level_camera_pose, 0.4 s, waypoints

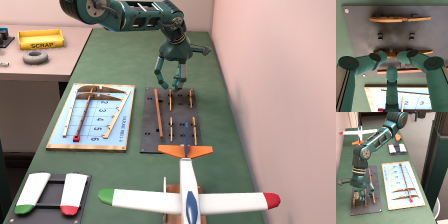R 34 551 1159, -6 100 1, -49 -3 -87, 20, tips 0 -18 153, 16 9 152, -16 9 153. Base. Camera 598, 2 49 87, 100 -4 0
R508638540494600501451497413020t500500500i500500500m500500500 B500500500

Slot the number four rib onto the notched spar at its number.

R508644540494600501451497413020i501501500
